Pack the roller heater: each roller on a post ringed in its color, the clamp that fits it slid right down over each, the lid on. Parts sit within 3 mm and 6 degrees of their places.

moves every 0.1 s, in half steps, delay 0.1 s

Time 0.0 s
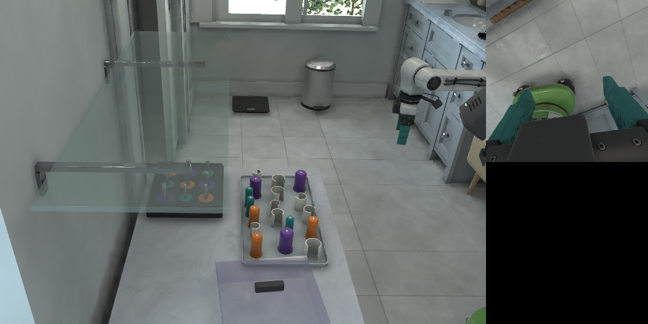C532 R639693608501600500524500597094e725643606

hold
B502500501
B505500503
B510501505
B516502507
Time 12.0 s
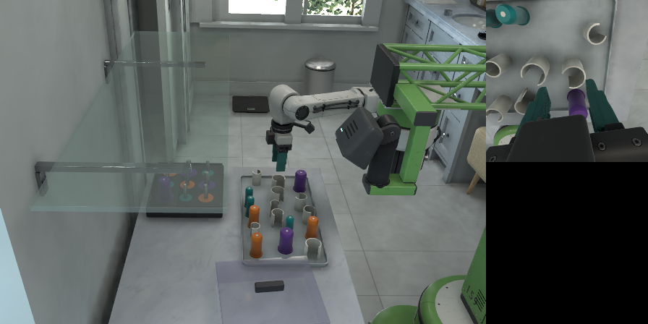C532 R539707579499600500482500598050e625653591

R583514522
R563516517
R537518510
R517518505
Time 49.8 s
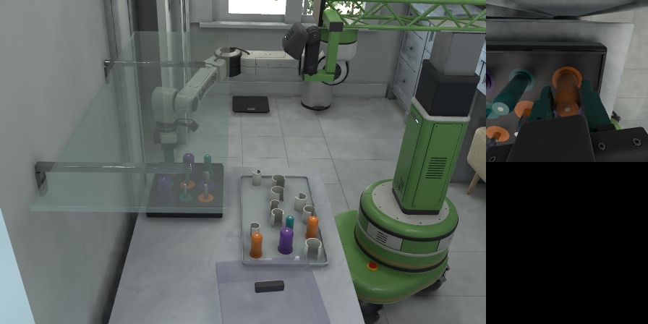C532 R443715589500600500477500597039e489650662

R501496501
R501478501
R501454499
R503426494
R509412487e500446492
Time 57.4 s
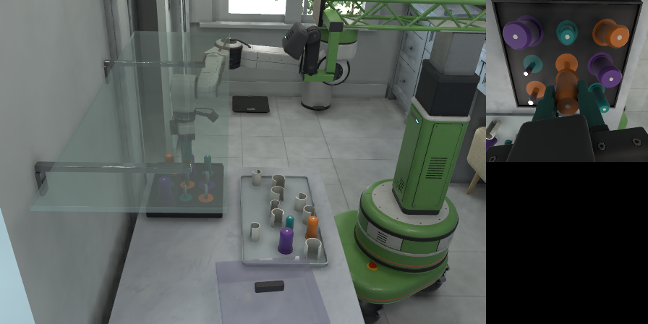C532 R460698572500600500477500597030e489641653

R499534499
R500538500
R500548500
R500558500e500528500
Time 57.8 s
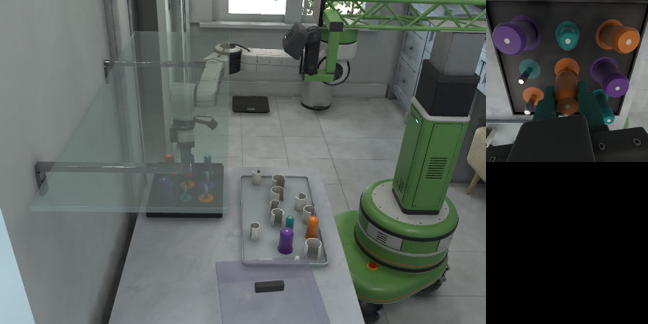C532 R460706572500600500477500597030e489646653

R500550500
R499534501500500500514
R500518500500500500509
hold
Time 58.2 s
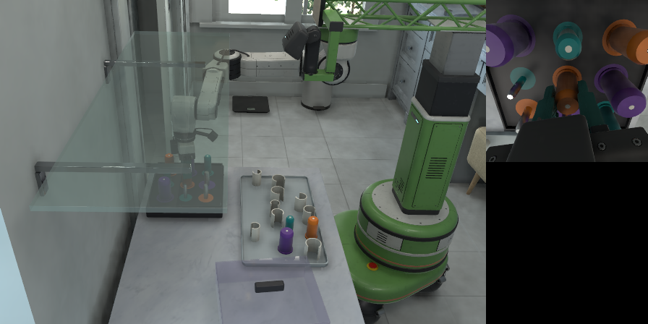C532 R460714572500600500477500597030e489650653

hold
R500504500
hold
R500496500
R500478500
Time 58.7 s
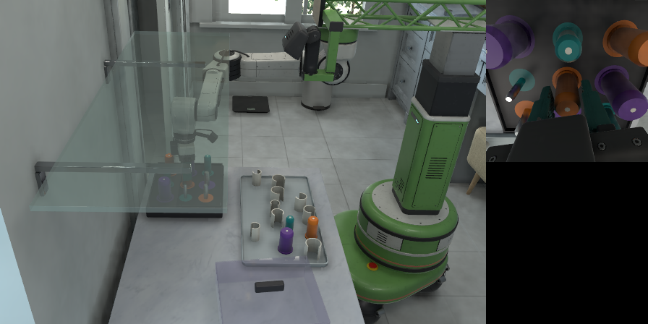C532 R459715572500600500477500597039e489650653

R500456500
R504430498
R512414492e501450499
R537420477e502448489
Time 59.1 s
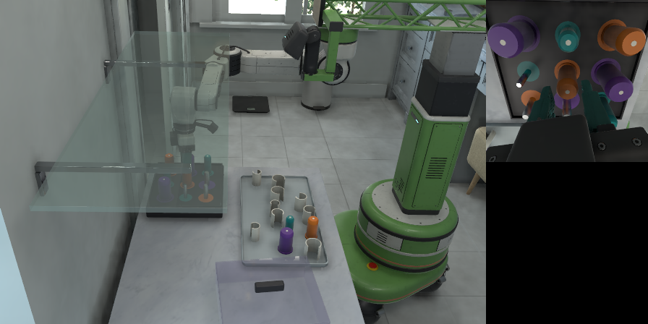C532 R460701571500600500477500597039e489643653

R565440462e502464477
R584470450500498500500e501482466
R588494445500496500497e503490464
R591512445
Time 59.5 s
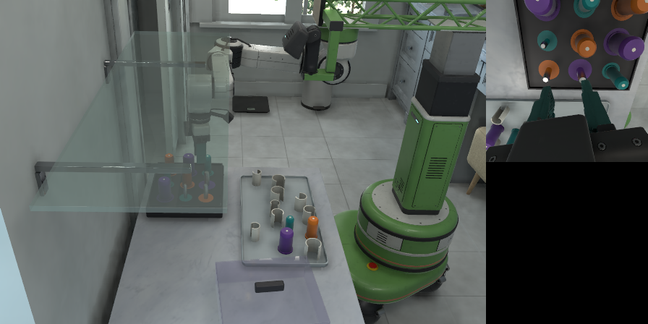C532 R476694562499600500476500597039e489638647

R591516445500496500500
R591520445500496500500
R592520443499496499500e507508442
R591520445499496499500e510508439
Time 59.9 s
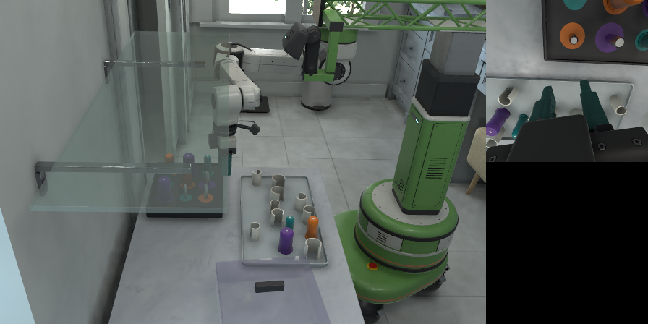C532 R496698550500600500473500596036e490639636

R591520445500496500500e513508439
R591520445500496500500e517512431
R591520445500496500500e521510430
R591522445499496499500e524514430
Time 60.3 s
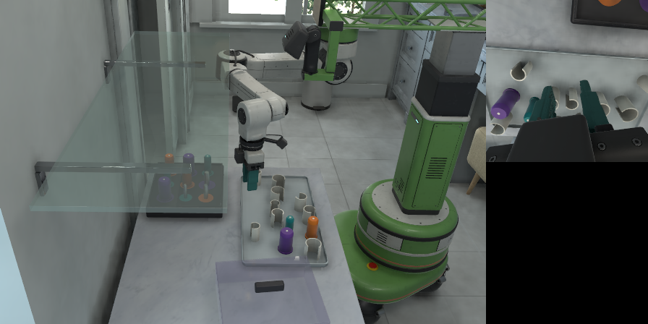C532 R515702538499600500470500596036e494641622

R589520444499496499500e528516428
R587518447500496500500e531512431
R579520453500496500500e532512435
R562522462e529510448
